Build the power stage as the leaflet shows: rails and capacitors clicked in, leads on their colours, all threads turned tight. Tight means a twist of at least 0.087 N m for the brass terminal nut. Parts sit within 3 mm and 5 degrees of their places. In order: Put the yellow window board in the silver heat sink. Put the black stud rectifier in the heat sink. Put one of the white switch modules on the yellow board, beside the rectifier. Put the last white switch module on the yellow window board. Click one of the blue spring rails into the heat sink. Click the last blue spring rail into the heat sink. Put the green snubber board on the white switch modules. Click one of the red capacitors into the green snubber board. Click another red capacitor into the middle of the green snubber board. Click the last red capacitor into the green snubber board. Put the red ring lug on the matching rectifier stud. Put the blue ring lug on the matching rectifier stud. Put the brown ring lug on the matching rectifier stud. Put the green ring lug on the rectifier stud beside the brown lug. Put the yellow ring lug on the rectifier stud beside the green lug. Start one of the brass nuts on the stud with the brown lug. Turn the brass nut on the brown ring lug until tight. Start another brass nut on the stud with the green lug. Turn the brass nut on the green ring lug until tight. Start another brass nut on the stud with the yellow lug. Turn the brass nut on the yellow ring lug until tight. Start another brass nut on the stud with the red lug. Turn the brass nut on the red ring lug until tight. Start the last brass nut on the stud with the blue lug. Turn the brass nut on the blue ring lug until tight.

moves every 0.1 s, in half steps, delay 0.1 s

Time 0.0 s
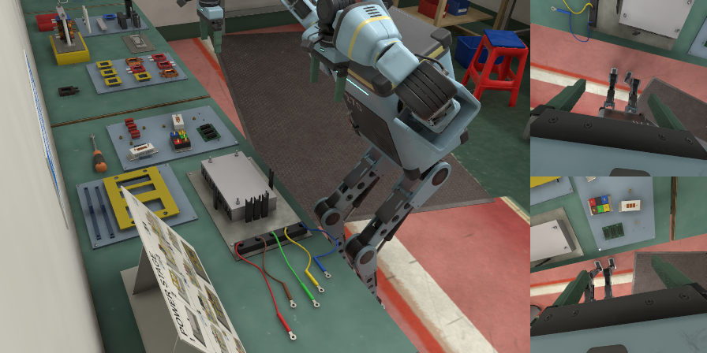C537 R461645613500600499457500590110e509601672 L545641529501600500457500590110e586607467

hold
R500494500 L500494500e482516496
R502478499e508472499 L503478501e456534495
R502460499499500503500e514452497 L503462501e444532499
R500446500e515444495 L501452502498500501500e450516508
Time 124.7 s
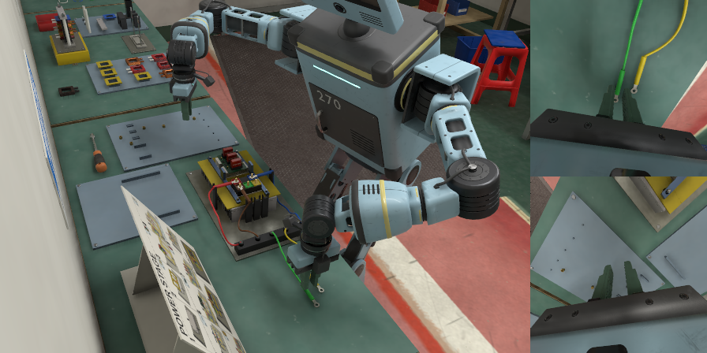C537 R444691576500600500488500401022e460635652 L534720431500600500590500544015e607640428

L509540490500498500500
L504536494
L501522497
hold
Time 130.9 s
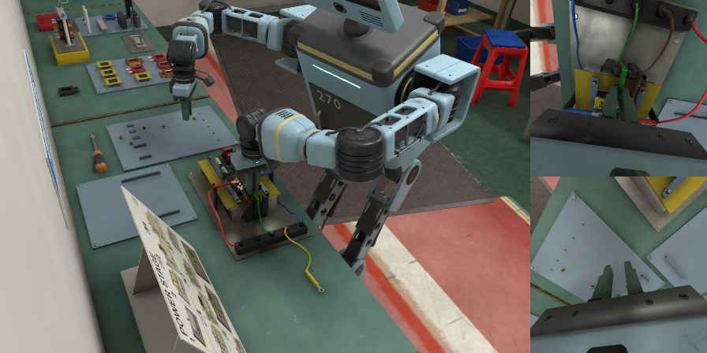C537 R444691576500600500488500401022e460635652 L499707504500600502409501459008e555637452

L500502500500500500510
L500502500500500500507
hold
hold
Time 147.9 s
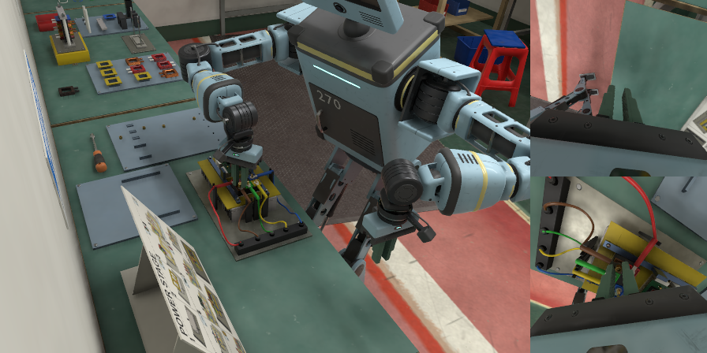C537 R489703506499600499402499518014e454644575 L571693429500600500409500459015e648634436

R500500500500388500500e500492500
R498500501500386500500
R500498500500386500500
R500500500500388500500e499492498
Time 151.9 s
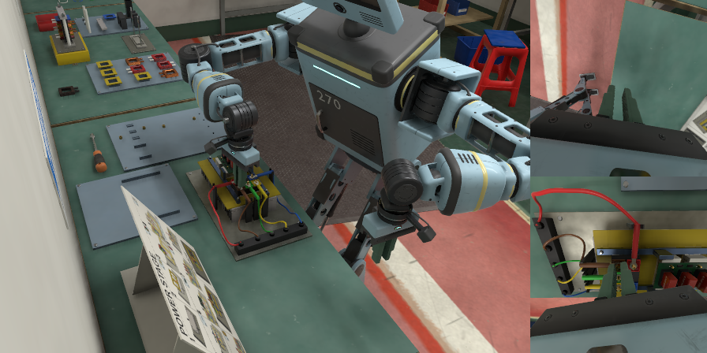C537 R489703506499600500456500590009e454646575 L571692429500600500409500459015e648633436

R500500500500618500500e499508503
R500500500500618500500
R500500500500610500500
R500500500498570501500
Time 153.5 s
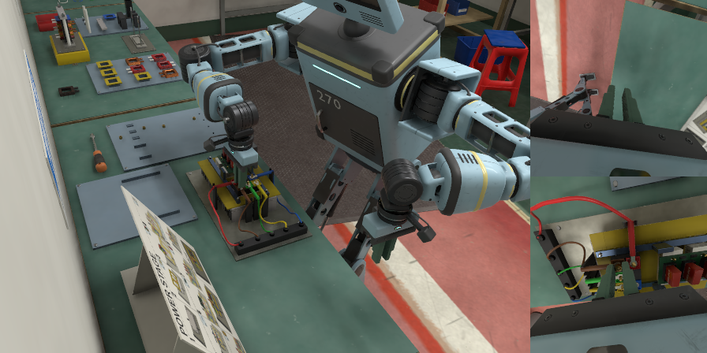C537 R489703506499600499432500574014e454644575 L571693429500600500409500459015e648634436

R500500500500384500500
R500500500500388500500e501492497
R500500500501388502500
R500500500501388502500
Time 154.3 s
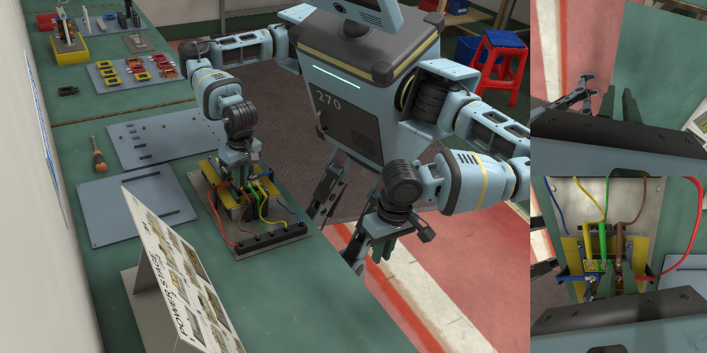C537 R489703506500600499437499422014e454642575 L571693429500600500409500459015e648634436

R500500500500386500500
R500500500500386500500
R500502500500388500500e500492500
R500500500500388500500
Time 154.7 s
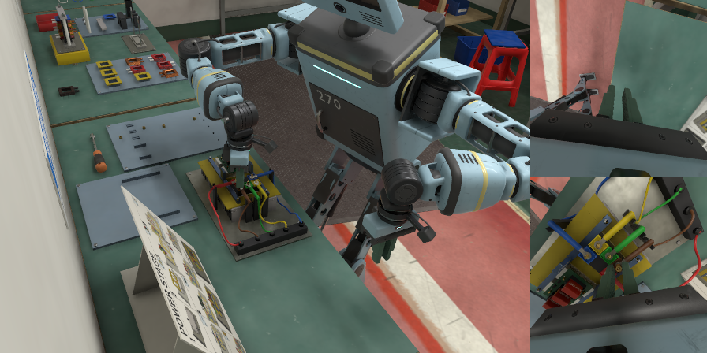C537 R489703506500600499528499404014e454640575 L571693429500600500409500459015e648633436

R500498500501386502500
R500500500500386500500
R500500500500388500500e498492501
R498500501500388500500
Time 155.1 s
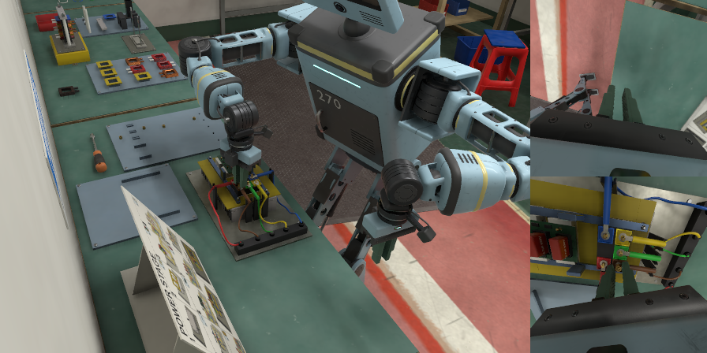C537 R489703506500600499586500449014e454639574 L571693429500600500409500459015e648634436

R500500500500402500500
R500500500500444500500
R500500500500482500500
hold
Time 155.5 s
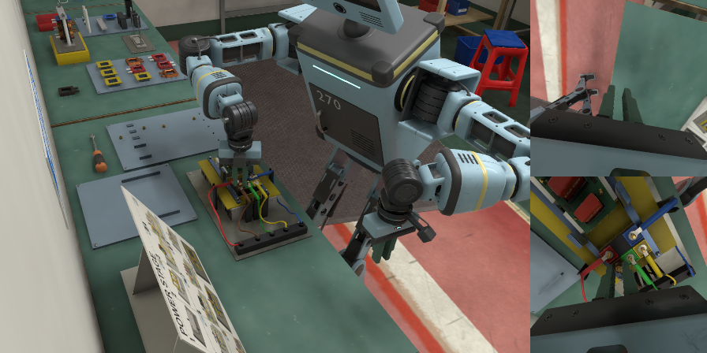C537 R489703506500600499600500503014e454639574 L571692429500600500409500459015e648634436

hold
R500500500500548500486
R500500500500596500500e500498500
R500500500500612500500
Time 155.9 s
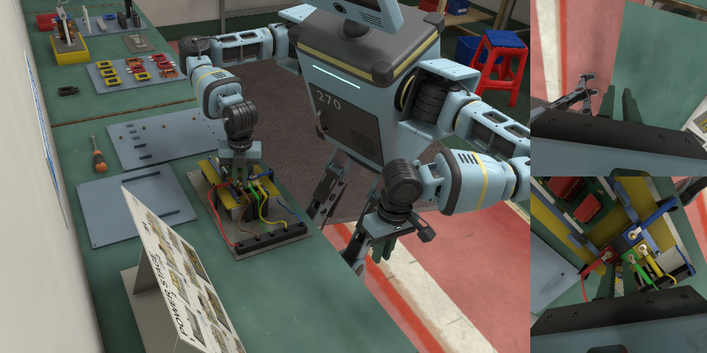C537 R489703506500600499598500479010e454639574 L571693429500600500409500459015e648634436

R500500500500612500500
R500500500500614500500e500504500
R500500500500614500500
R500500500500612500500
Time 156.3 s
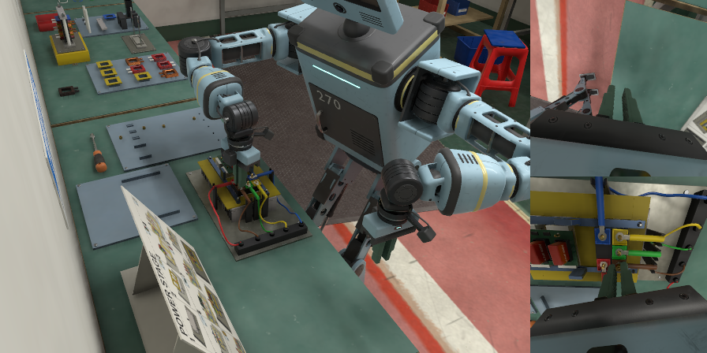C537 R489703506499600499549500413009e454640574 L571693429500600500409500459015e648634436

R500500500499612498500e501504502
R500500500499612498500
R500502500500614500500
R500502500500614500500e500504500
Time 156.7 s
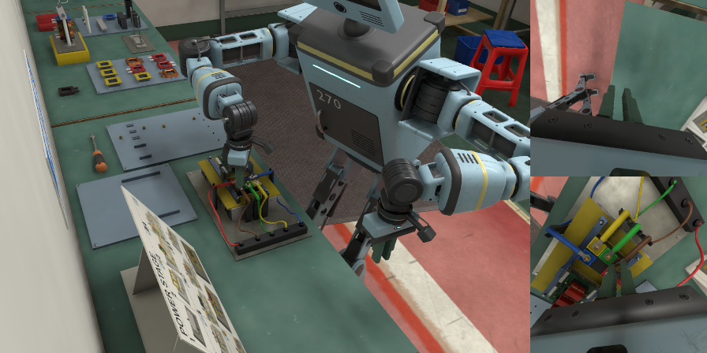C537 R489703506500600499466499406009e454642575 L571693429500600500409500459015e648633436

R500500500500612500500
R500500500500612500500
R502500499500612500500e500506500
R502500499499614498500
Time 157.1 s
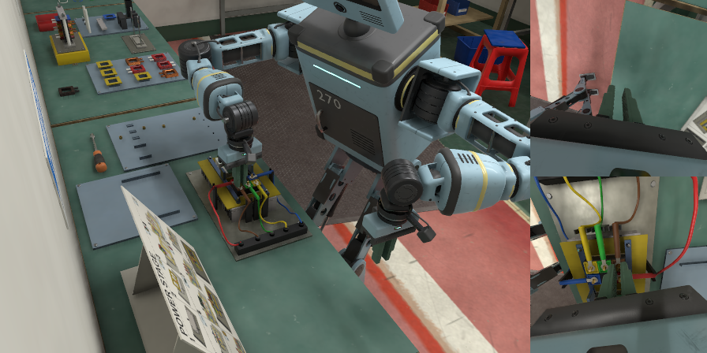C537 R489703506499600499407499464009e454643575 L571693429500600500409500459015e648633436

R500500500499612498500
R500500500500612500500e499504503
R500500500500614500500
R500500500499614498500
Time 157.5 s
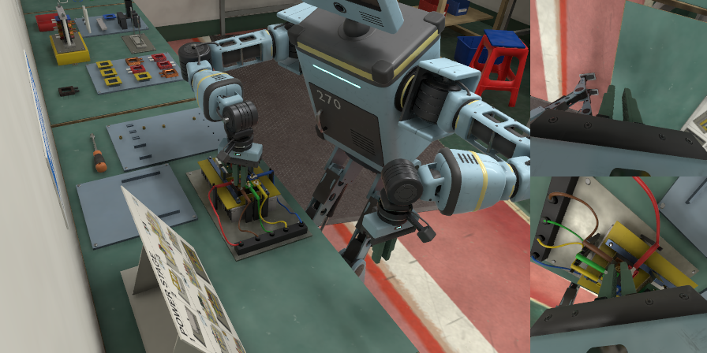C537 R489703506499600499411500546009e454644575 L571693429500600500409500459015e648634436

R500500500499612498500e501506502
R500500500500614500500
R500500500500612500500
R500500500500612500500e500506500
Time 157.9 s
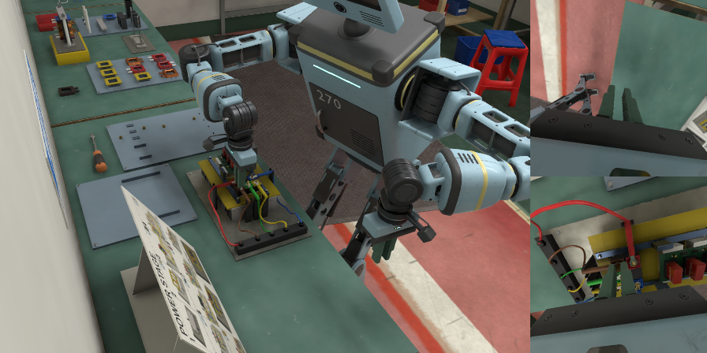C537 R489703506499600500477500597009e454646575 L571693429500600500409500459015e648633436

R500500500500614500500
R500500500500612500500
R500500500498574501500
hold
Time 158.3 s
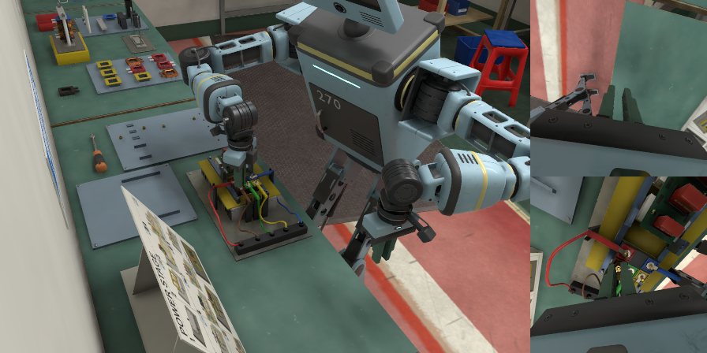C537 R489703506499600500555501584009e454648575 L571693429500600500409500459015e648634436

R500500500500504500500
hold
R502500499500494500510
R502500499500456500505e498490501
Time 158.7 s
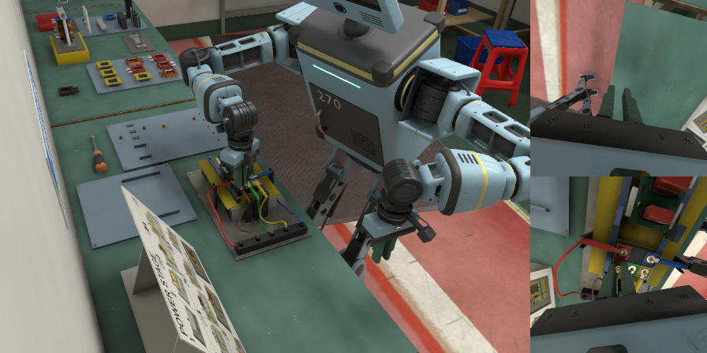C537 R489703506499600499559501581009e454648575 L571693429500600500409500459015e648633436

R500500500500410500500
R498500501500386500500
R500500500500382500500e498490501
R500500500500380500500
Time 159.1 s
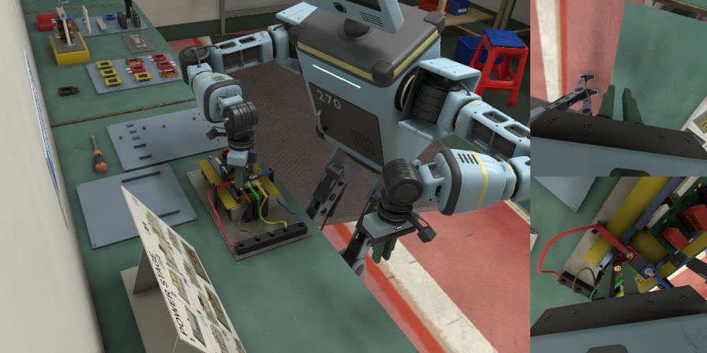C537 R489703506500600499496501600014e454646575 L571693429500600500409500459015e648634436

R500500500500382500500
R500500500501384502500e499488498
R500500500501382502500
R500500500500384500500
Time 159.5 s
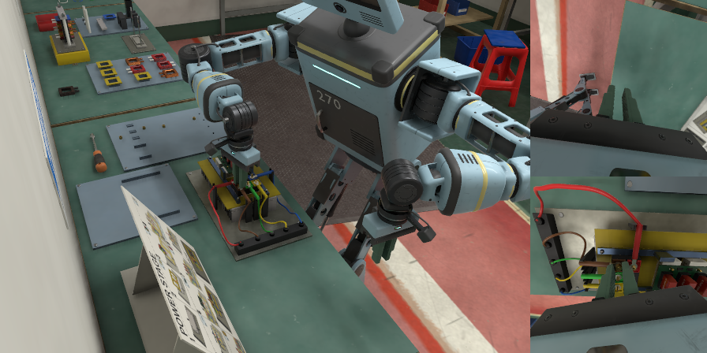C537 R489703506499600499414500550014e454644575 L571693429500600500409500459015e648633436

R500502500500384500500e500492500
R500500500500388500500
R500498500501386502500
R500500500501386502500
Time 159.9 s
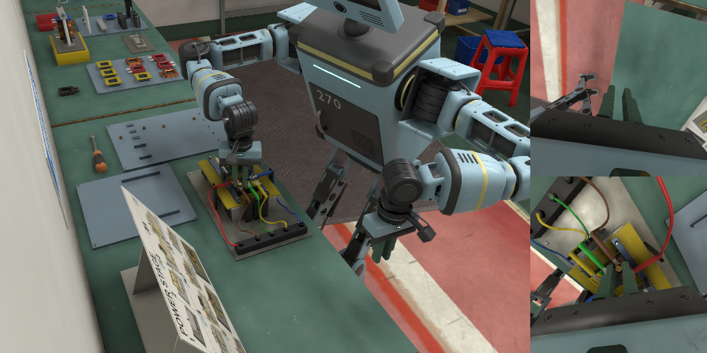C537 R489703506500600499403500477014e454643575 L571693429500600500409500459015e648633436

R500500500500388500500e499490498
R500500500500388500500
R500500500501388502500
R500500500501388502500e501492497
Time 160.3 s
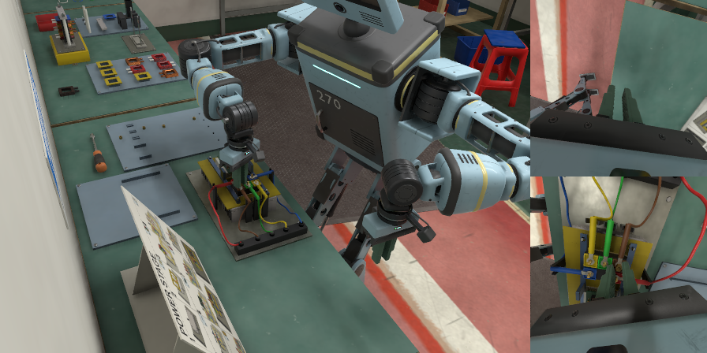C537 R489703506499600499463499407014e454641575 L571693429500600500409500459015e648633436

R500500500500388500500
R500500500500386500500
R500500500500386500500e498494501
R500500500500388500500
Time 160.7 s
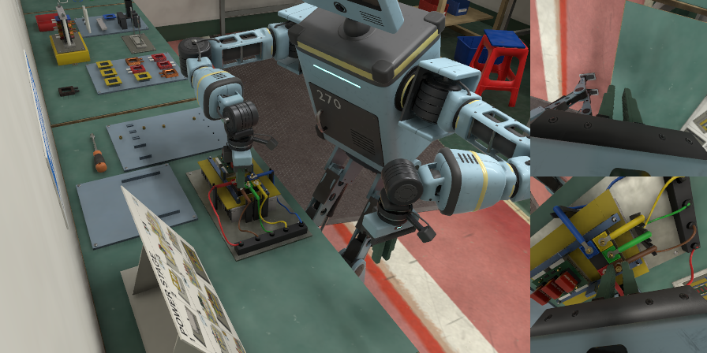C537 R489703506500600499536499407014e454640575 L571693429500600500409500459015e648634436

R500500500500388500500
R500500500500388500500e500492500
R500500500501388502500
R500500500500398500500
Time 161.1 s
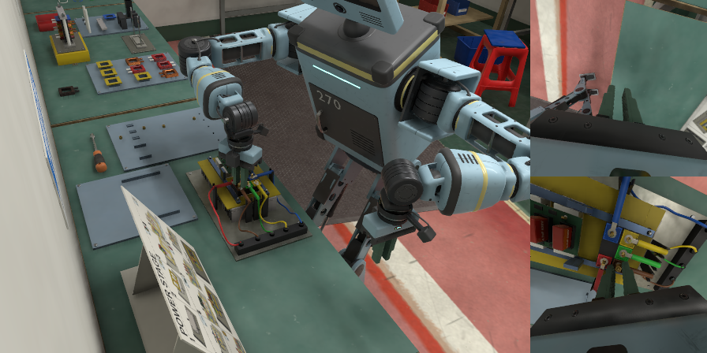C537 R489703506500600499594500465014e454639574 L571692429500600500409500459015e648634436

R500500500500438500500
hold
hold
R500500500500508500486
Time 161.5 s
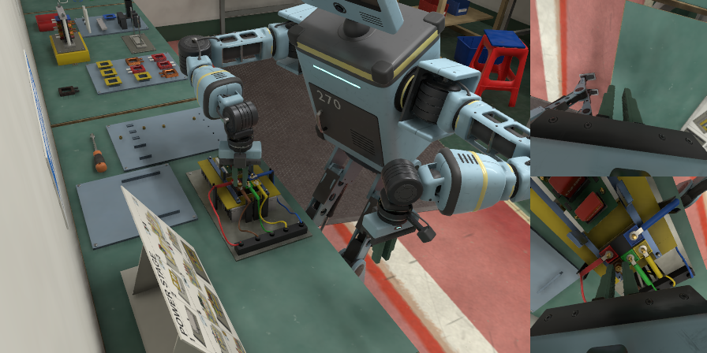C537 R489703506499600499600501502014e454639574 L571693429500600500409500459015e648634436

R500500500500546500500
R500500500500588500500e500498500
R500500500500610500500
R500500500500612500500
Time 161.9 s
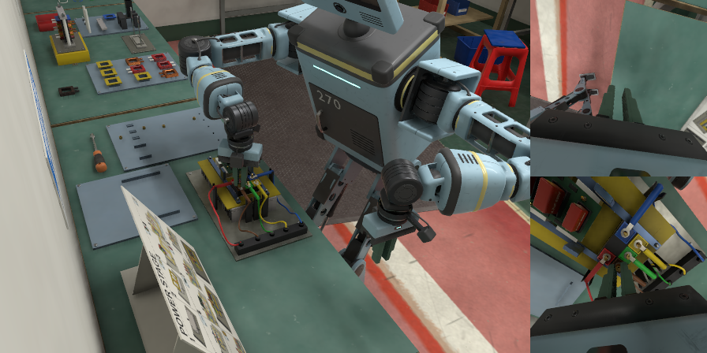C537 R489703506499600499591500459009e454639574 L571692429500600500409500459015e648634436

R500500500499612498500e499504503
R500500500499612498500
R500500500500612500500
R500500500500612500500e500504500
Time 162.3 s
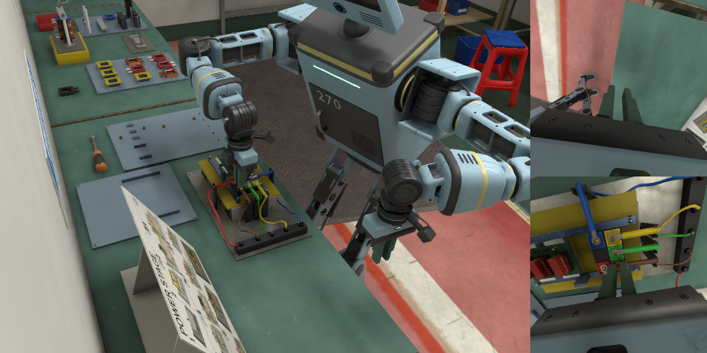C537 R489703506500600499519499402009e454641574 L571693429500600500409500459015e648634436

R500500500500614500500
R500500500500612500500
R500500500500614500500e499504503
R500500500500616500500
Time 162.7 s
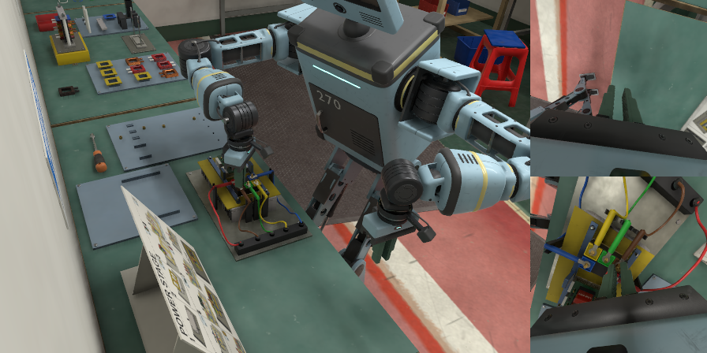C537 R489703506499600500438499422009e454642574 L571693429500600500409500459015e648634436

R500500500500618500500
R500500500499618498500e501504502
R500500500497618499500
R500500500500618500500
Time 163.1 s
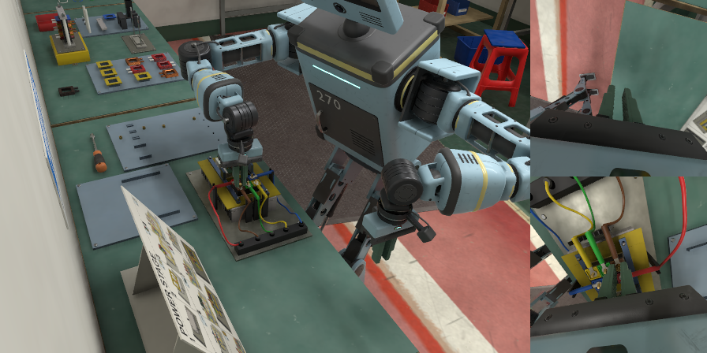C537 R489703506500600499401500488009e454643575 L571692429500600500409500459015e648633436

R500500500500618500500e500506500
R502500499500618500500
R502500499500618500500
R500500500499618498500e501506502
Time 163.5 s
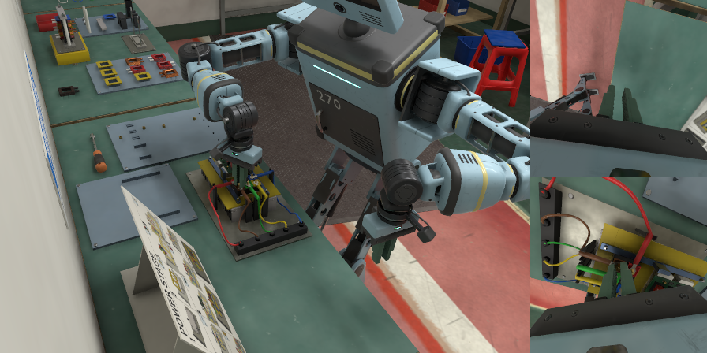C537 R489703506499600499437500578009e454645575 L571693429500600500409500459015e648633436

R500500500499618498500
R500500500500616500500
R500500500500616500500e500508500
R500500500500618500500
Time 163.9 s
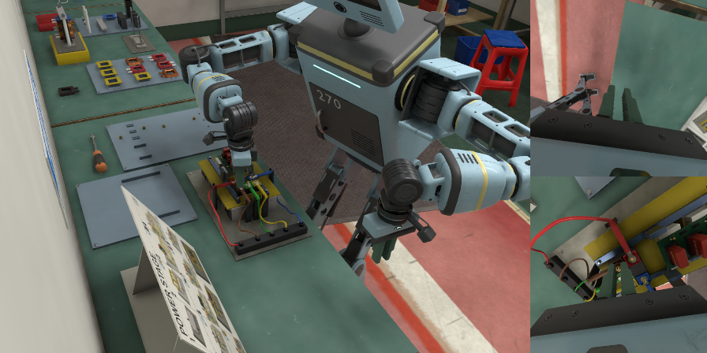C537 R489703506500600500509500600009e454647575 L571693429500600500409500459015e648633436

R500500500500592500500
R500500500498546501500
hold
hold
